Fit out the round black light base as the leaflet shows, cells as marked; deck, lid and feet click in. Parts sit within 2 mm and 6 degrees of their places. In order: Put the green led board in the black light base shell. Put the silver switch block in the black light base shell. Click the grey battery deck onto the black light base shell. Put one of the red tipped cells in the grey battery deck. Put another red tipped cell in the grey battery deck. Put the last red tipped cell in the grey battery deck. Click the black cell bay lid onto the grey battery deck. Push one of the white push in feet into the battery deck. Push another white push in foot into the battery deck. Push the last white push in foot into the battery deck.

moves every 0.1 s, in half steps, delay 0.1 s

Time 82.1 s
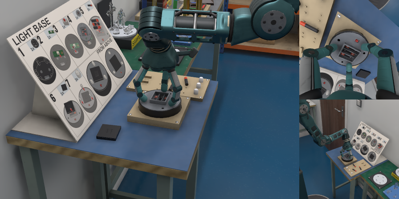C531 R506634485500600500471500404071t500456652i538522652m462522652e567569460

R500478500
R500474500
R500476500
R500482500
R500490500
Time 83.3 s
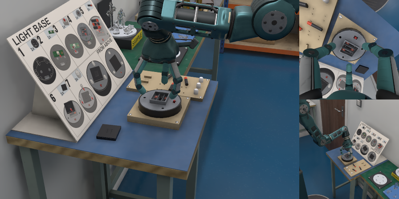C531 R506628485500600500471500404086t500448655i544525654m456525654e567569460

Rt500478497m480511497
hold
Rt500496499
hold
hold
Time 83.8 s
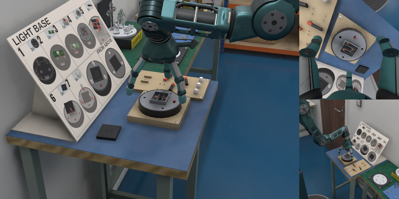C531 R506628485500600500471500404148t500416653i572542653m427542653e567569460

R500498502t500506500i498499500m502499500
R500496502t500512500i493496500m507496500
R501496506t500512500i490494500m510494500
R502496508t500509500i490494500m510494500
R503498512500498500500t500506500i491495500m509495500
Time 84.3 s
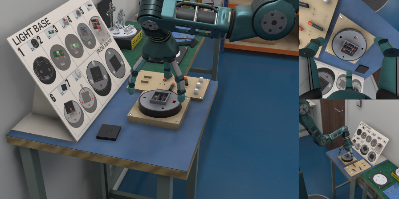C531 R506627486500600500471500404134t500427653i566538653m434538653e567569460

R502498514t500504500i491495500m509495500
R502498516500498500500t500504500i491495500m510494500
R503496518500498500500t500505500i491495500m510495500
R504498522500496500500t500507500i490494500m510494500
R504498524502496500500t500508500i490494500m510494500
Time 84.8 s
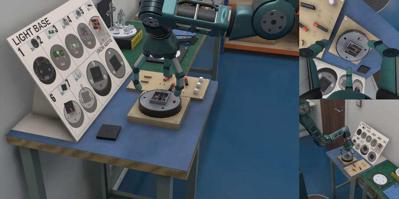C531 R507627489500600500473500404107t500435653i552530653m449530653e567569461

R505498526502496500500t500508500i490494500m510494500
R505498528500496500500t500508499i490494495m510494495
R504500532500496500500t500508499i490494491m510494490
R503500534500494500500t500508500i490494487m510494486
R505500536500494500500t500511497i490494488m510494488
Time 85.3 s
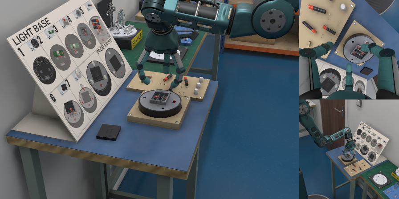C531 R508626496500600500476500403073t500447652i536521648m465520648e568570463

R506502538500494500500t500512492i490494492m510494493
R506502540500494500500t500512489i491495497m509495498
R506502540500494500500t500512487m505497499
R506504540500494500500t500511492i495497500m505497500
R506504540500494500500t500508495i495497499m504497499
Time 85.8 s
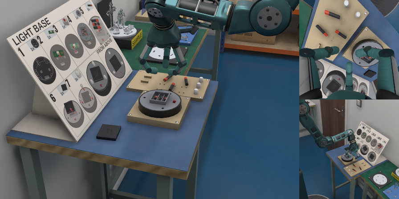C531 R509627506500600500482500402040t500466641i522513637m479512637e568569467

R506504540t500506499m504498500
R506504540500496500500t500505500i498499500
R506506538500494500500t500504500
R505506536502494500500i499500499m501499499
R504508532502494500500t500504498i496497497m504497497
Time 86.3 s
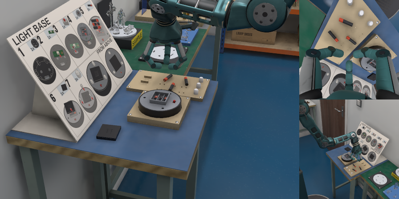C531 R511628516500600499486499401026t500476637i517510637m483510637e568568471

R504508530t500501500i499500500m501500500
R506510530500496502500t500503498i496498498m504498498
R505510528500496502500t500501501i502501502m498501502
R504510524500496500500m498501501
R502510522500496500500
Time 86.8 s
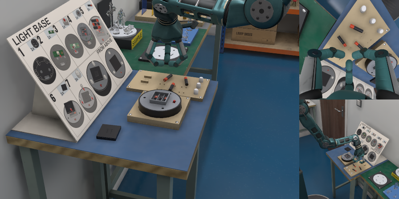C531 R512631524500600500490500400019t500480635i514508635m486508635e568568474

R501510520
R503512518500498500500
R503512514
R503512512500498500500
R500510508
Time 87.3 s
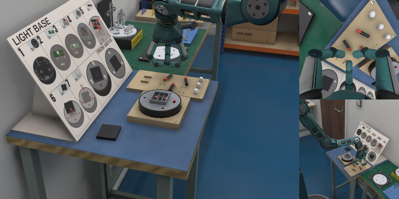C531 R513633529500600500493500400023t500480637i517510637m483510636e567567476

R500510506
R501510504
R500508502
R500506502
R500506500
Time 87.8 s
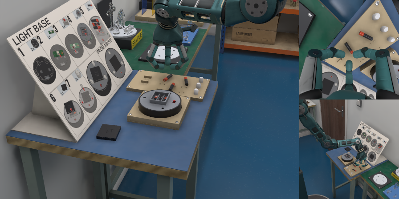C531 R513636530500600500493500400023t500480637i517510637m483510636e566566477

hold
hold
hold
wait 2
R500506502500498500500
R499514502
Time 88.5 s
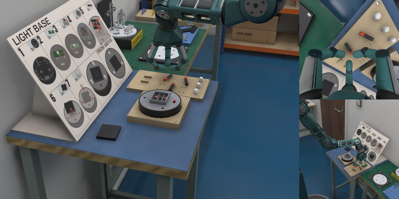C531 R513637530500600500494500400023t500480637i517510637m483510636e566566478

R499526502500498500500
R499532502500496500500
R500532502
R499526502
R500518500
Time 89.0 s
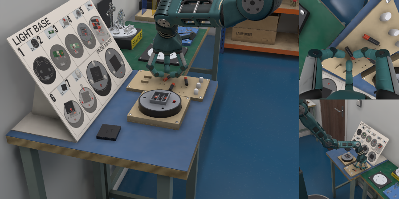C531 R513644531500600500496500400023t500480637i517510637m483510636e564565479

R500512500
hold
hold
hold
Rt500505500i495497500m504498500
hold
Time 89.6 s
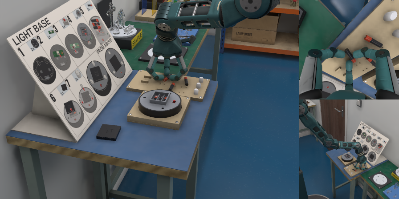C531 R513646531500600500496500400023t500480637i517510637m483510636e563564480

Rt500505500m504498500
Rt500504500i496498500m504497500
Rt500500499i499499499m501500500
Rt500501498i496498497m503498498
Rt500502497i495497495m504498496
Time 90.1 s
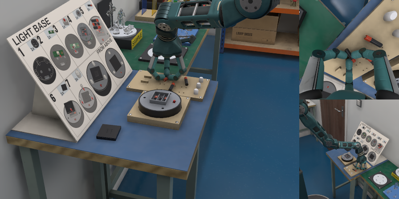C531 R513646531500600500496500400013t500486637i513508638m487507637e563564480

Rt500502498i495497496
R500494500t500503499i494497497m504498497
R500482500
R499468490
R497456472500496500500
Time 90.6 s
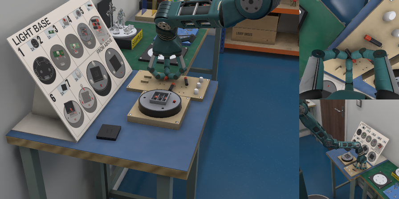C531 R512644531500600500496500400012t500486636i513508636m488507636e564565479

R492454444500490500500
R487458417500484500500
R483470395500482500500
R481480385500480500500
R481488387500480500500
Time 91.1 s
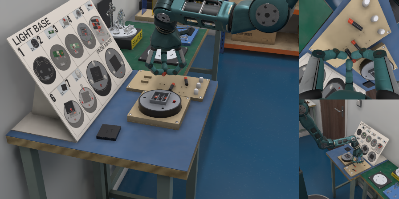C531 R510634515500600500506500400012t500486636i513508637m488507636e571570469

R484494397500480500500
R488500412498484499500
R488502429498488500500
R490506447498490500500
R495508464
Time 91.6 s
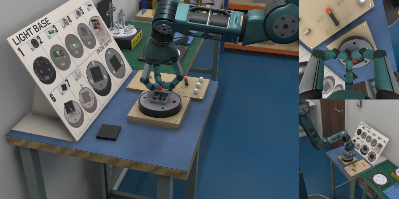C531 R506633491500600501521501402012t500486636i513508637m488507636e575572461

R497508480498496500500
R498504492
hold
hold
hold
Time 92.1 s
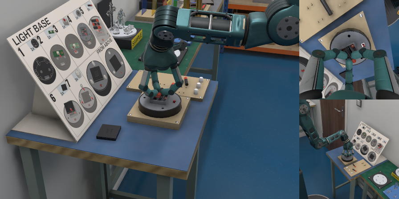C531 R505634486499600500524500403012t500486636i513508637m488507636e575572459

hold
R500502500
R498504499500500498500
R498508499
R498510499
R500508500502502500500
R500504500
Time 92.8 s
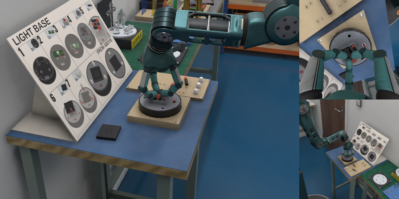C531 R505635485500600500524500403012t500486636i513508637m488507636e574572459

R500502500
hold
hold
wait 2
Rt500501498i495497497
Rt500499499i498499498m500500499
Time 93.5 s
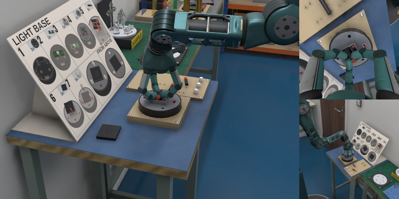C531 R505636485500600500523500403012t500486636i513508637m488507636e574572459

Rt500496500i502501499m497502500
Rt500496501i503502500m496502501
Rt500496501m496502501
hold
R500496500t500499500
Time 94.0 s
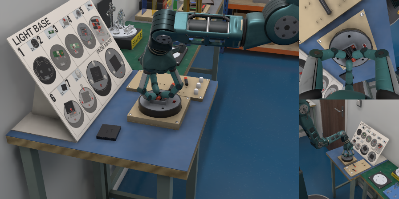C531 R505636485500600500523500403020t500482637i516509636m485509636e574572459

R500490500
R504484499497500495500t500501500
R510480498495500487500
R514484497495500479500
R515494496494500477500
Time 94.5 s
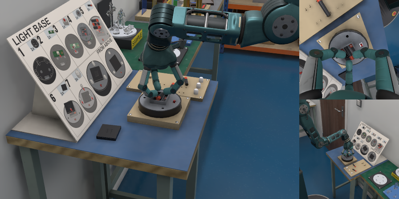C531 R506633485506600498523497403021t500482637i516509636m484509637e573571460

R513508495495500481500
R506518499
R502524500499500496500
R500526500
R502526500
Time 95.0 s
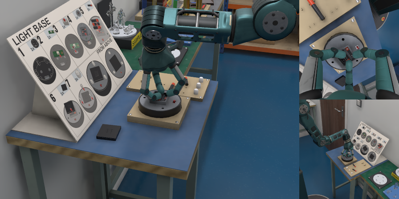C531 R509635484517598495523492403019t500482636i516509636m485509635e568570460

R502524500t500499501
R504522499t500498502m498501503
R504522499m498501504
Rt500497503
Rt500497504m497502505
R504516499t500496504m496502506
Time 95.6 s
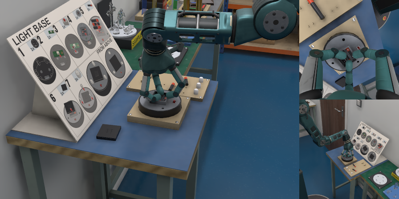C531 R508637484516599496523492403018t500483634i516509636m486508634e567569461

R504510499
R504498499t500496504m496503506
R504482499t500496504m495503506
R504474499t500496503m495503505
R502472500t500501500m498501501
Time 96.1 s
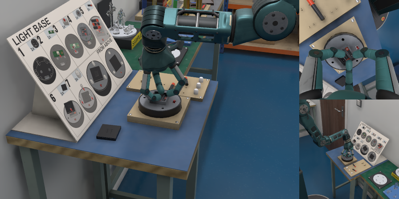C531 R509634484517598495523491403023t500480638i516509636m482510640e568570460

R502480500t500502498m502499497
hold
Rm502499497
hold
hold
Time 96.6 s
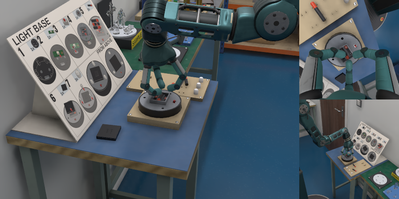C531 R509631484517598495523491403021t500481637i516509636m484509637e568570460

hold
hold
R502496508500500502500t500499500i501501500m499501500
R503494520501500504500
R508496537501500506500
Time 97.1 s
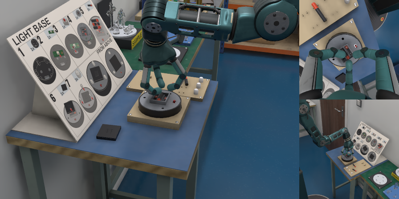C531 R509630485516599496523492403022t500481637i517510636m483510637e569570461

R512498555502500508500
R516502572503500512500
R518504584503498514500
R519510584503498514500
R517514576505500513500
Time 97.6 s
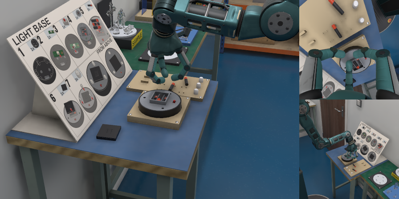C531 R512631502508600497524496403023t500480637i517510636m483510637e574571464

R514518562505500511500
R510522547504500507500
R505522528
R503520514500500502500
R501512506500500502500
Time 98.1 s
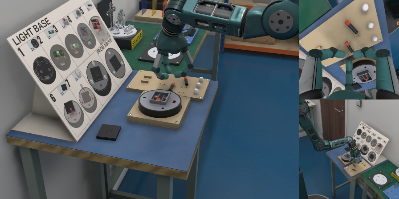C531 R515636515501600500524500403023t500480637i517510636m483510637e577572467

hold
hold
hold
hold
R500508500
R500516500
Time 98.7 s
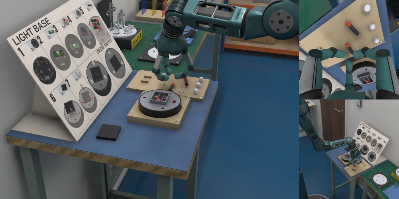C531 R515637515500600500524500403023t500480637i517510636m483510637e577572467

R500526500500502500500
R500530500
R500532498500502500500
R500526498
R500518500
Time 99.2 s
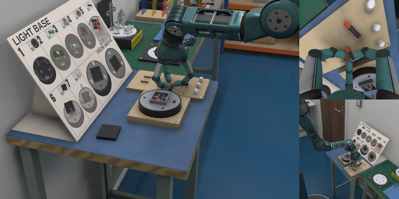C531 R515644515500600500523500403023t500480637i517510636m483510637e576572468

R500512500
hold
hold
hold
Rt500505500i496498500m504498500
hold
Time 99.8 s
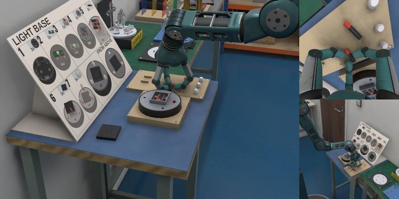C531 R515646515500600500523500403023t500481636i517510636m483510636e575571468

Rt500505500i496498500m504498500
Rt500504500i496498500m504498500
Rt500504500i496498500m504498500
Rt500500499i498499498m502499499
Rt500501497i496498496m503498497
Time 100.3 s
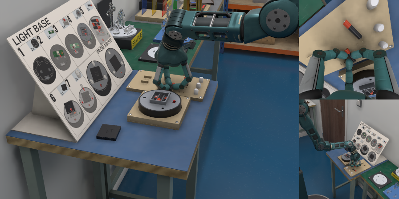C531 R515646515500600500523500403012t500487637i513508637m488507637e575571468

hold
R500494502t500503498i494497497m504497497
R500482500t500503499
R498466492
R496452478
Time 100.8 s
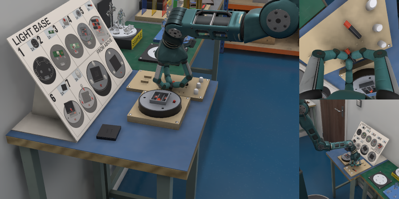C531 R515644515500600500523500403011t500487636i514508636m489506636e576572468

R490448455
R485452427
R481464410
R480478406
R482492416500498500500
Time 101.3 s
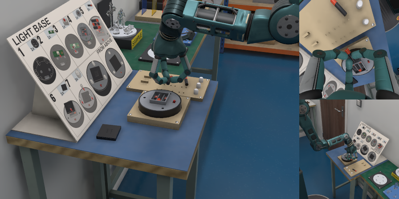C531 R512632499500600500523500403011t500487636i514508636m489506636e579573463

R486500429
R491506449
R493510467
R496510483
R496506493
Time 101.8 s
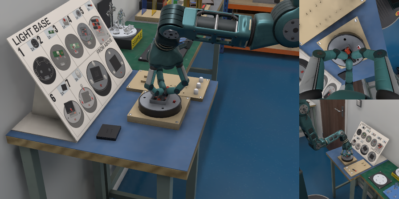C531 R509633485500600501524501403011t500487636i514508636m489506636e579573459

hold
hold
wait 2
R500502500
R498506500500502500500
R498508500
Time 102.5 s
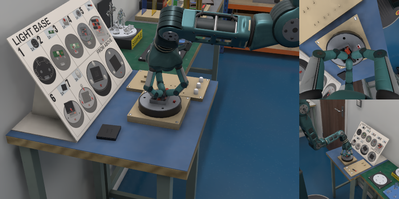C531 R509634484500600500524500403011t500487636i514508636m489506636e578573459

R498510500
R500508500
R500506500
hold
hold
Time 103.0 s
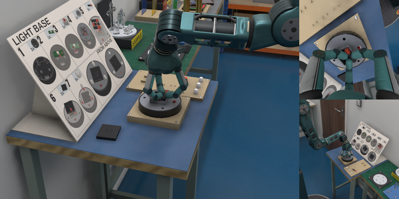C531 R508636484500600500523500403011t500487636i514508636m489506636e578573459

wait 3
Ri495497497m503498498
Rt500499500i498499499m500500499
Rt500495501i501501500m496502501
Rt500494501i502501500m495503501
Rt500495500i502501500m495503501
Rt500498500m497501500
R500496500
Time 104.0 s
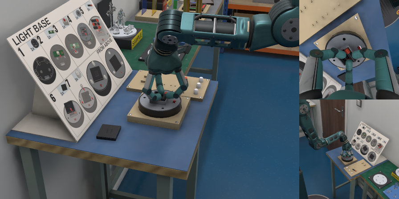C531 R508636484500600500523500403019t500482637i515509636m485509637e578573459

R500490500
R504484499497500495500
R510480498495500487500
R514484497493500479500
R517496496494500477500
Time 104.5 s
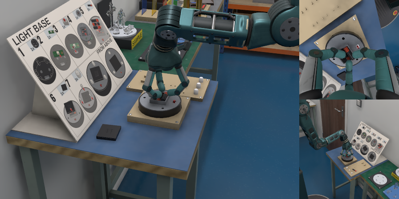C531 R509633484504600498523498403021t500481637i516509636m484509636e576572459

R514508497495498481500
R508518498
R502524500499500496500
R502526500
R502528500
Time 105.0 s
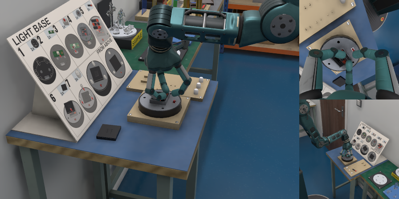C531 R512635483516599495523491403019t500482635i516509636m485509635e572571460

R502528500m499501502
R502522500t500498503m498501503
R502520500t500497504m498501505
Rm497502505
Rt500496505m497502506
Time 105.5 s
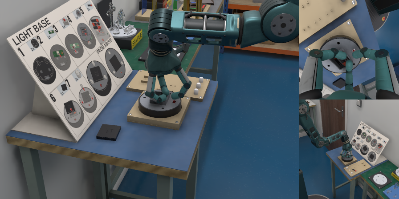C531 R512637483515599496523492403017t500484634i516509636m486508634e571571460

R502516500t500496505m496502506
R502510500
R502498500t500495505m495503506
R502482500t500495505m495503506
R502474500t500495504m495503505
R502474500t500499500m499501500
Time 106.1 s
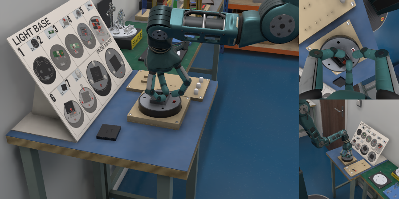C531 R512634483517598495522491403023t500479639i516509636m482510640e572571460

R504480499t500502497m502499497
Rt500503497m503499496
hold
R498502500
hold
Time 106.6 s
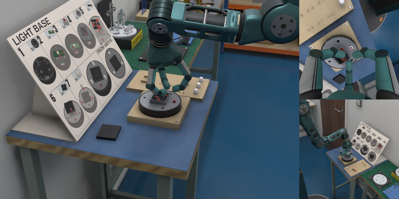C531 R513631483517598495522491403021t500481637i516509636m484509637e572571460

hold
hold
R500506500
R500512500
R500518500
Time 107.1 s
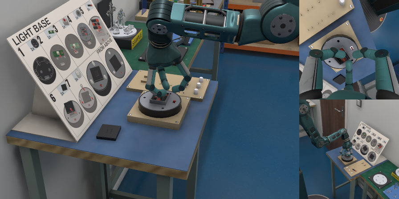C531 R512632483517598495523491403021t500481637i516509636m484509637e572571460

R500520500
R500520500
R500520500
R500520500
R502522500
